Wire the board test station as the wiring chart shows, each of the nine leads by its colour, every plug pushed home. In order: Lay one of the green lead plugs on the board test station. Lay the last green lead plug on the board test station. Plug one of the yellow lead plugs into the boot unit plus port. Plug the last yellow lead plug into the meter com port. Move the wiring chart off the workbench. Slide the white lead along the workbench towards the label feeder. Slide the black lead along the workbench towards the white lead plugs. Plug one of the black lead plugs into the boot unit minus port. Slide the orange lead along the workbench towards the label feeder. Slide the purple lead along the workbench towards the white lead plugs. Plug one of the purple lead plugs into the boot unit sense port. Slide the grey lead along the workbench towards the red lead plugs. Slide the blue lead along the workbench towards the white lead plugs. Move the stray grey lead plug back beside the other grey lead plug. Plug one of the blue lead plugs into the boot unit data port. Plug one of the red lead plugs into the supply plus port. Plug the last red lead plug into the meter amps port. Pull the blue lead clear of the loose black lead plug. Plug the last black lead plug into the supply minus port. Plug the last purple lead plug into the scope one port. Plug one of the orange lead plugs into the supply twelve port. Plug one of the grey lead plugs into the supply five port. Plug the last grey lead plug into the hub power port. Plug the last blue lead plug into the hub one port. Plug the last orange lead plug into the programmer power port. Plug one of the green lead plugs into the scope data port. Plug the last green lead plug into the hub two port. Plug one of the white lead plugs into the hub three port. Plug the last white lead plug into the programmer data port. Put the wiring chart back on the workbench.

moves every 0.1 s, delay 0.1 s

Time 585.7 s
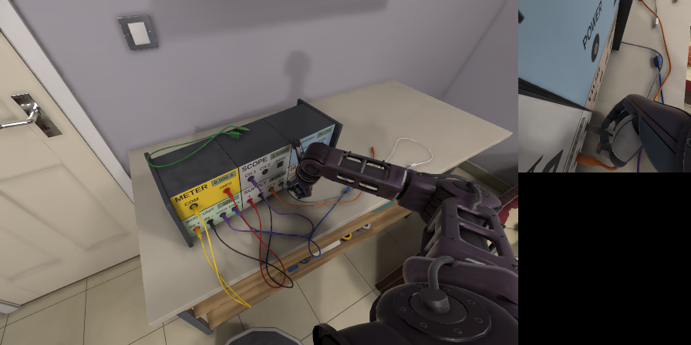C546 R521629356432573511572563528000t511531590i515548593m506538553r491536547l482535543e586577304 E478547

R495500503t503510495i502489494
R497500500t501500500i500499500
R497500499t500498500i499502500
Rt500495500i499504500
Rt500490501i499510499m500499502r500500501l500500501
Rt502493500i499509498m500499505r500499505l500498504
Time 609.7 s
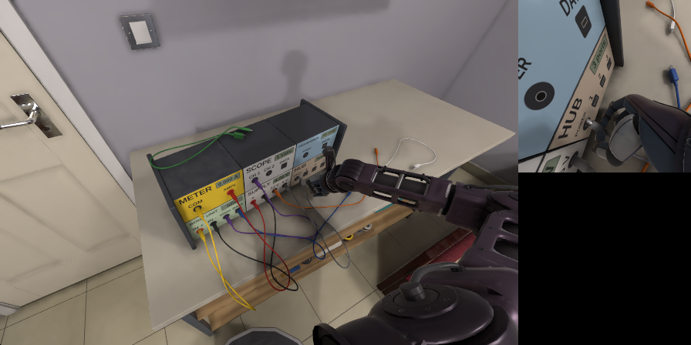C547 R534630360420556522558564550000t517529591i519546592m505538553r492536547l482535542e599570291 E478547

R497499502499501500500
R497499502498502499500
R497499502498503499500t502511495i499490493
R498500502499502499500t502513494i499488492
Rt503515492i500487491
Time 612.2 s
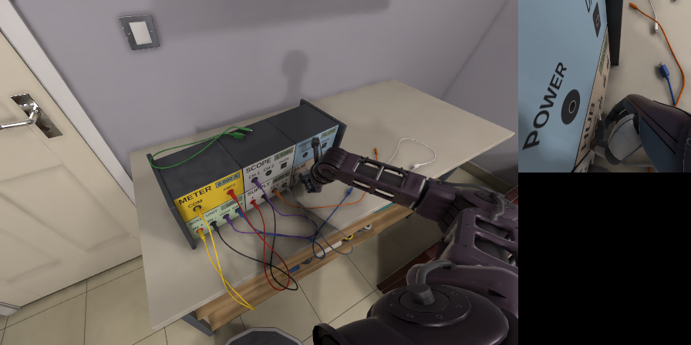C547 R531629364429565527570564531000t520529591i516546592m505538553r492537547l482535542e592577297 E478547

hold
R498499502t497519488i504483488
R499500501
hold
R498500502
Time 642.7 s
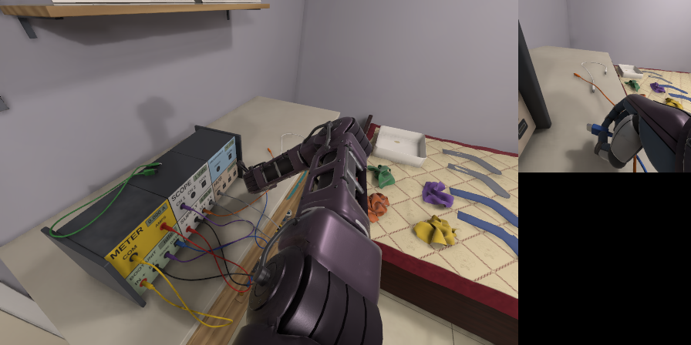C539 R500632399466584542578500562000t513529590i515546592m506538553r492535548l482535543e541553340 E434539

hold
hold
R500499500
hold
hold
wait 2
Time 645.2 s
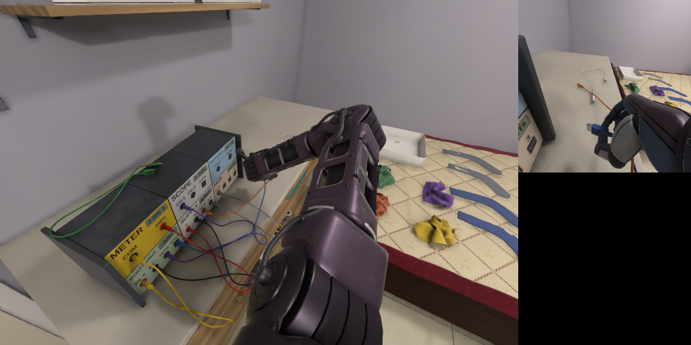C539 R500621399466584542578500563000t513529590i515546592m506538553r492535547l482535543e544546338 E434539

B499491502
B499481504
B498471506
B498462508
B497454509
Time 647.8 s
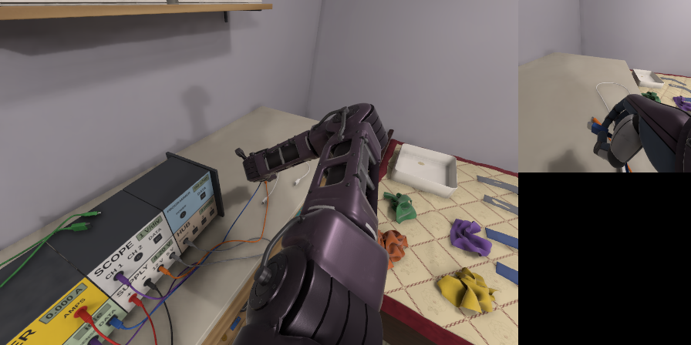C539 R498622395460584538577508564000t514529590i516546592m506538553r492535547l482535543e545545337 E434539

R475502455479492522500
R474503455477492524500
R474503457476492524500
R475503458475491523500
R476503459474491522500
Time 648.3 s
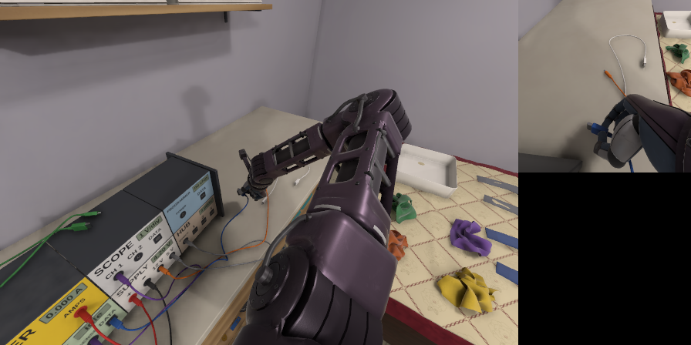C539 R485623373428570502556556560000t514529590i516546592m506538553r492535547l482535543e549538334 E434539

R476503460474492522500e505507499
R475503462475493521500e510521499
R473504459474492520500e511534500
R471506457473491520500
R468508457474491519500
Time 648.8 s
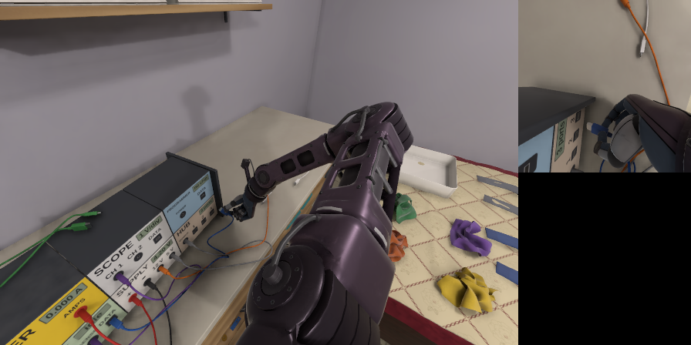C539 R473624353412535468524591532000t514529590i516546592m506538553r492535547l482535543e552543333 E434539

R467511460476492516500
R475512474483495511500
R484511490491497506500
R491511500
R493510501498499501500
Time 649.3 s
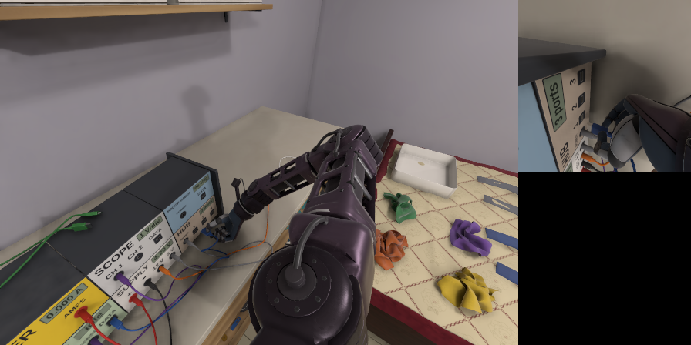C539 R461628340411505454503600505000t514529590i516546592m506538553r492535547l482535543e546556338 E434539

R494509501
R495505501
Rt502520488i504482487r499501499
hold
R500499499500500500500
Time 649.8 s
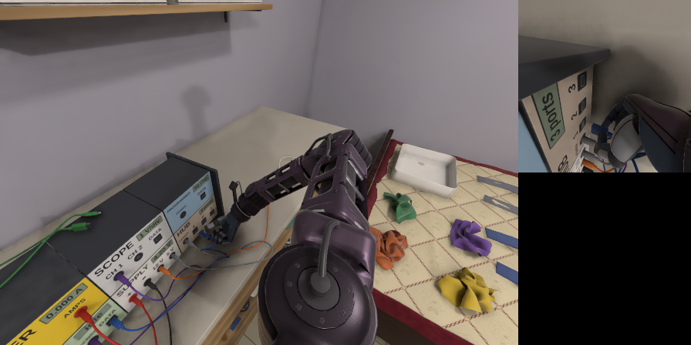C539 R459631341411504454502600504000t514529590i516546592m506538553r492536547l482535543e542559339 E434539

Rt503519488i504481485
hold
hold
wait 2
Re501504498
hold
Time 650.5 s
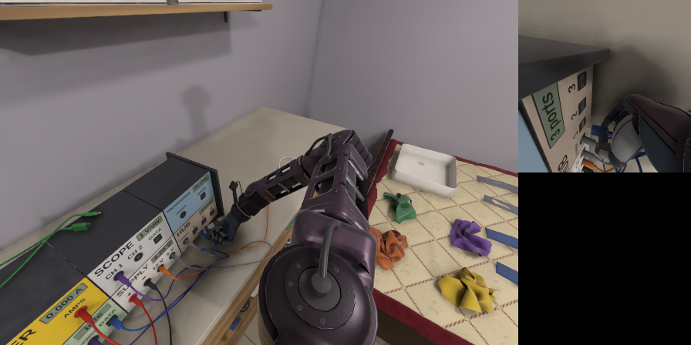C539 R459631341411504454502600504000t513530590i516546593m506538553r491536547l482535543e543559339 E434539

hold
hold
R512500492
R524497485e530503484
R529480482499500500500
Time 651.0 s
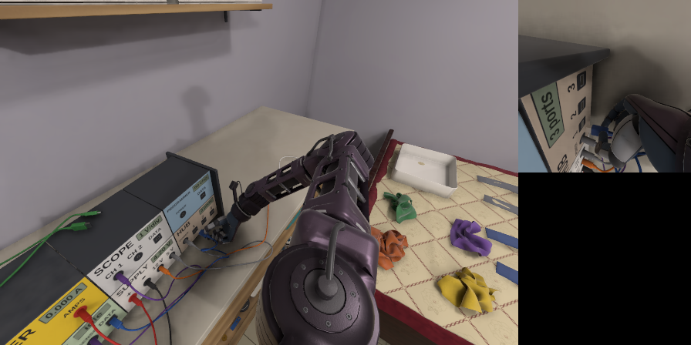C539 R462631339411504454503600504000t513530590i516546593m506538553r491536547l482535543e549560336 E434539

R524464485
R515470492
R505486497501500500500
hold
hold
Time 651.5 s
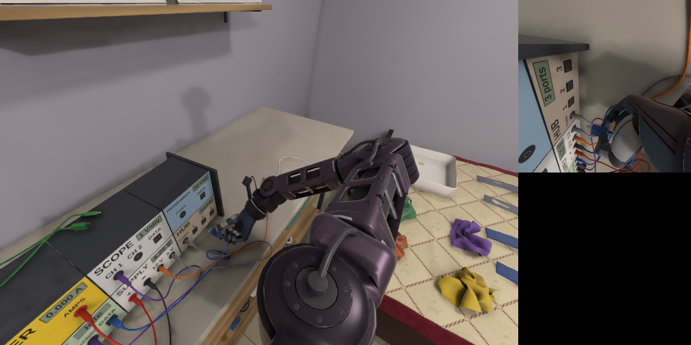C539 R471621335411504454503600504000t513530590i516546593m506538553r491536547l482535543e559558329 E434539

hold
hold
hold
R498500498
hold
hold
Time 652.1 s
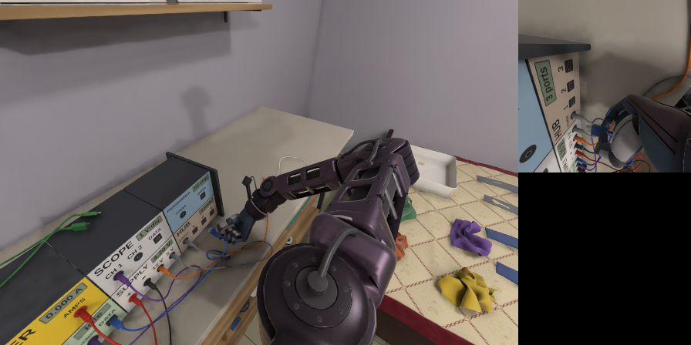C539 R470621334411504454502600504000t513530590i516546593m506538553r491536547l482535543e559558329 E434539

hold
B499500500
B492501500
B478502500
B463503499
B452504499
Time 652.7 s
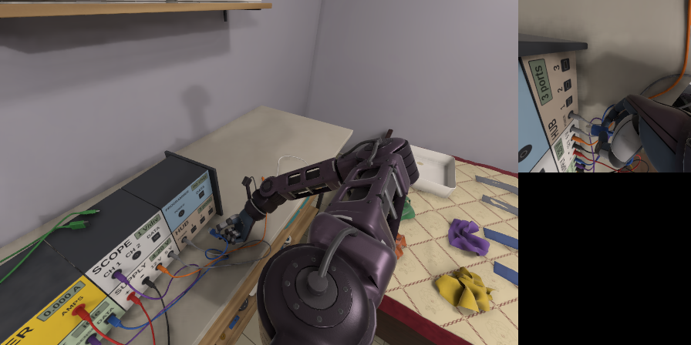C539 R471622334411504454503600504000t513530590i516546593m506538553r491536547l482535543e561558328 E434539

B446505499
B446505499
B452504499
B463503499
B478502499
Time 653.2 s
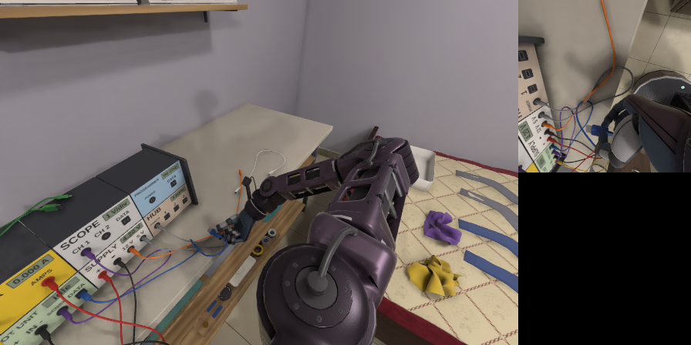C539 R470621335411504454502600504000t513530590i516546593m506538553r491536547l482535543e560558329 E434539

hold
hold
hold
hold
hold
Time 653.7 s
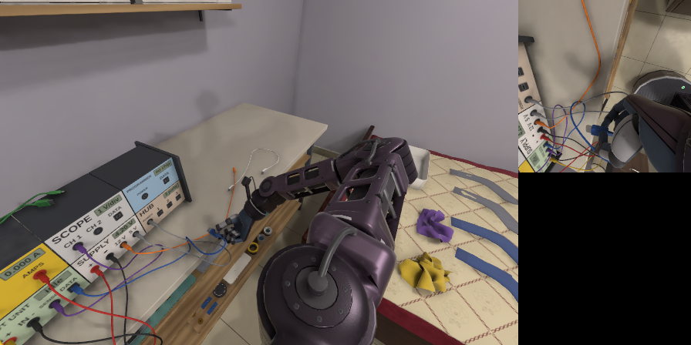C539 R470621334411504454502600504000t513530590i516546593m506538553r491536547l482535543e560558329 E434539

hold
hold
hold
hold
R499499499500499500500
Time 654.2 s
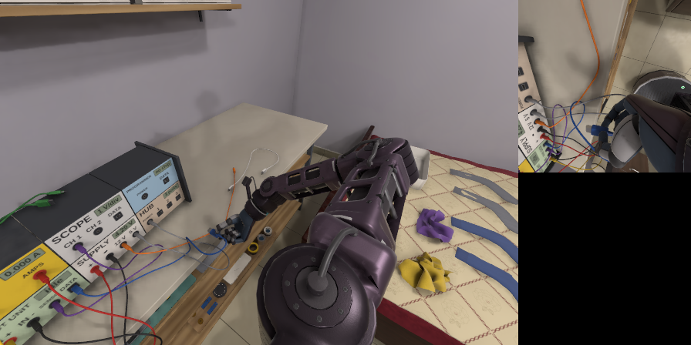C539 R470621334411504454502600504000t513530590i516546593m506538553r491536547l482535543e559558329 E434539

R498498499500498500500
R497496499500497500500e495498504
R496495499500495500500e493494506
R496494498500493500500e492492507
R494494497500492500500e490493509
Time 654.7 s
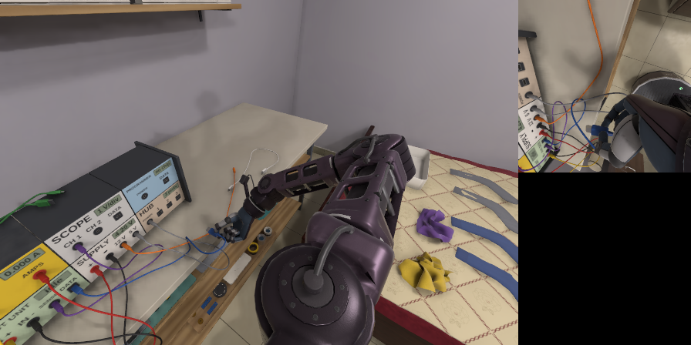C539 R469620334414504449502600504000t513530590i516546593m506538553r491536547l482535543e558556330 E434539

R493495495500492500500t504519488e489493509
R492495493500491500500
R491495492500490500500
R490496491500489500500
R489497489500489500500
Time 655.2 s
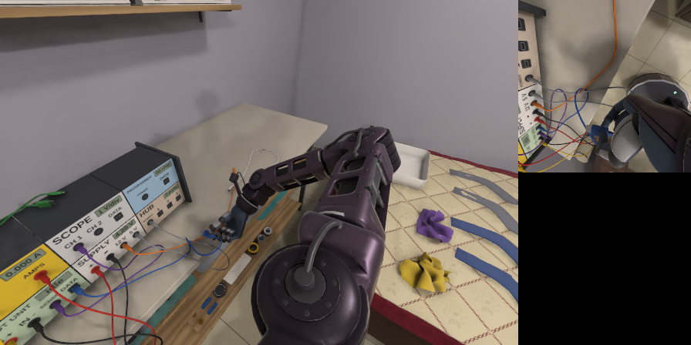C539 R466618331423504437501600504000t513530590i516546593m506538553r491536547l482535543e552555334 E434539

R488497486500488500500
R488498483500488500500
R488500481500487500500
R488501480500487500500
R487501478500487500500
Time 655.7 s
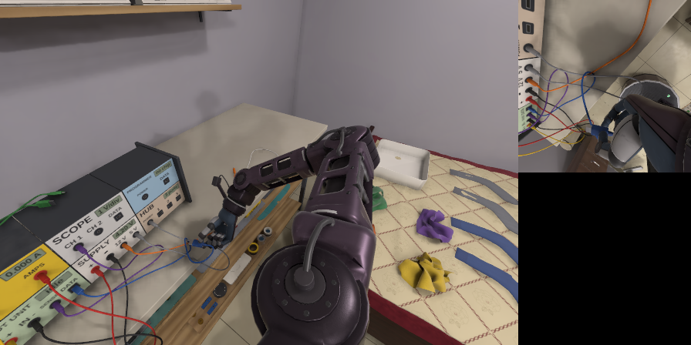C539 R462617323437503422500600504000t513530590i516546593m506538553r491536547l482535543e545556338 E434539

R488502477500487500500e482505507
R490502475501488500500e483505507
R492503475500489500500e486507505
R494503476500490500500e486505504
R496503478500491500500e488505503
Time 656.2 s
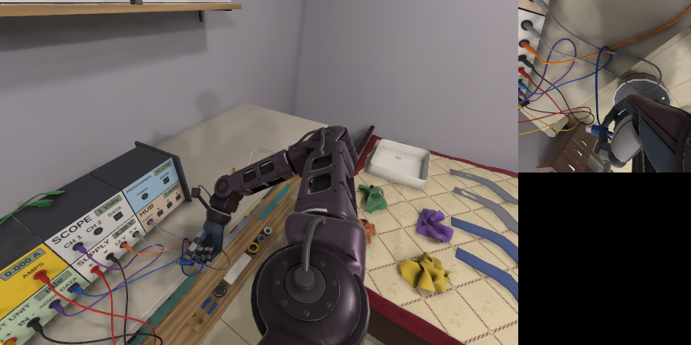C539 R457618310456503410499600504000t513530590i516546593m506538553r491536547l482535543e535558342 E434539

R498502480500493500500e492503502
R501503483500495500500e495504500
R505503487500496500500e500502499
R507503492e504500498
R509502496e506498497
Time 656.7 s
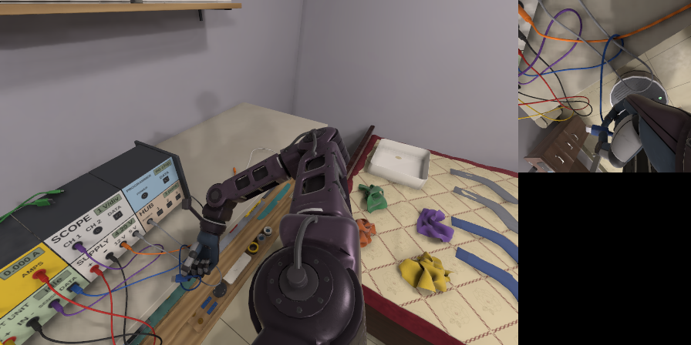C539 R458619303464503407499600504000t513530590i516546593m506538553r491536547l482535543e533559342 E434539

R510502499500501500500e508497498
R510502501e530536484
R510502502500502500500e532540482
R514503506500504499500e539542478
R523503516500508499500
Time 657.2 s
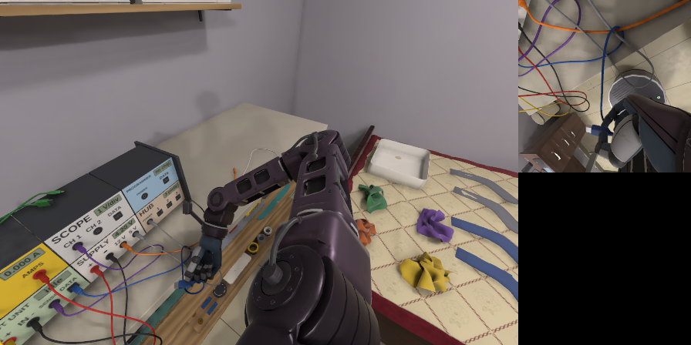C539 R460620300468503405498600503000t513530590i516546593m506538553r491536547l482535543e534561342 E434539

R534504525501512499500
R543504535502516498500e569528463
R550504543504517497500e571518462
R553503546505518496500e568507463
R552501544506515496500t505518489e559498467
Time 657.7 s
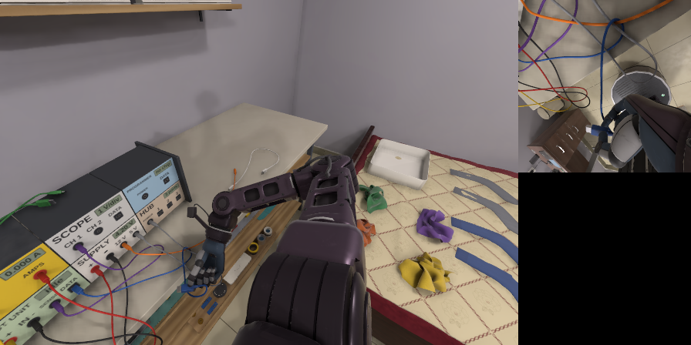C539 R463621301465498406496600499000t513530590i516546593m506538553r491536547l482535543e541573337 E434539

R545499536505511497500e545492474
R527498520503506498500e524493485
R509499506500502500500e508497495
R504500503
hold
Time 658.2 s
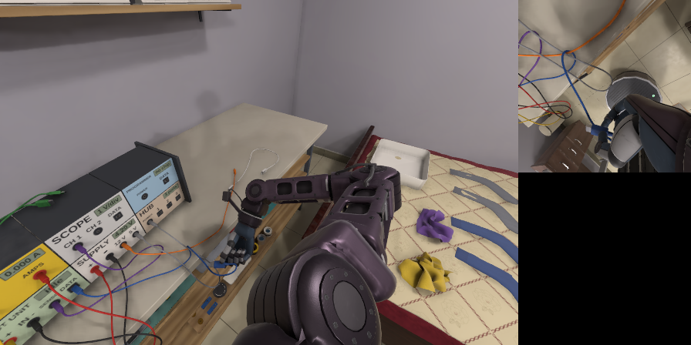C539 R478621313453504412500600504000t514529591i516546593m506538553r491536547l482535543e558572327 E434539

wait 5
R499500500
hold
hold
hold
B502497499
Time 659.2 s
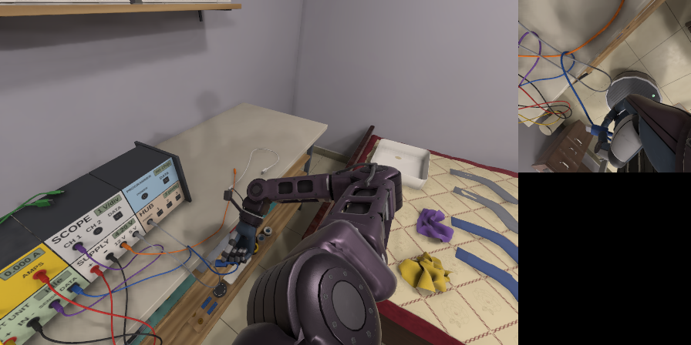C539 R478621313453503412499600504000t514529591i516546593m506538553r491536547l482535543e559572327 E434539

B510488497
B519475493
B527466491
B529463490
R499500501 B524469491
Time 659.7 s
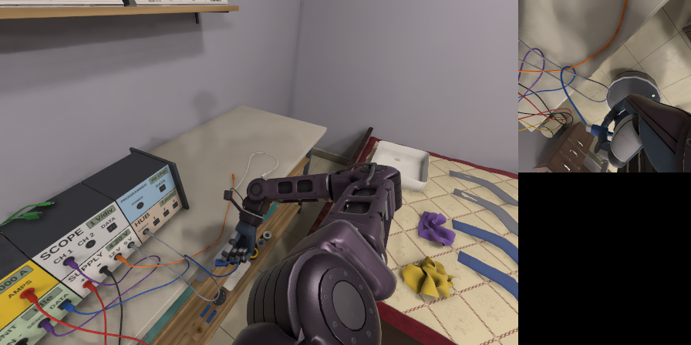C539 R478621314453504412499600504000t514529591i516546593m506538553r491536547l482535543e558572329 E434539

B515480494
hold
hold
hold
hold
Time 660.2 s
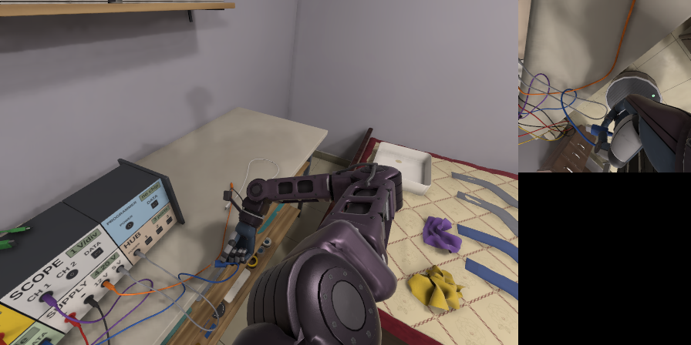C539 R478621313453503412499600504000t514529591i516546593m506538553r491536547l482535543e559572327 E434539

hold
hold
hold
hold
hold
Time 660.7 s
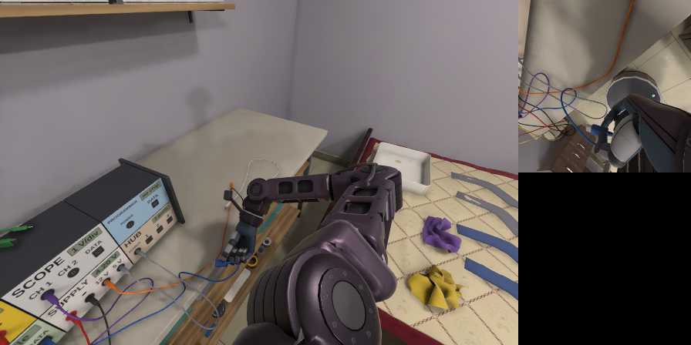C539 R478621314453503412499600504000t514529591i516546593m506538553r491536547l482535543e559572327 E434539

hold
Re501504498
Re503516492
Re504526487
Re503532484
Re501532484
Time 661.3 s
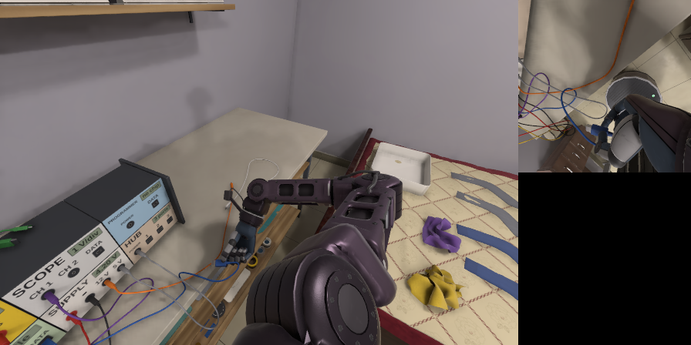C539 R478621314453503412499600504000t514529591i516546593m506538553r491536547l482535543e560577325 E434539

Re499525488
hold
hold
hold
R482501505500505499500i504481484e490488515
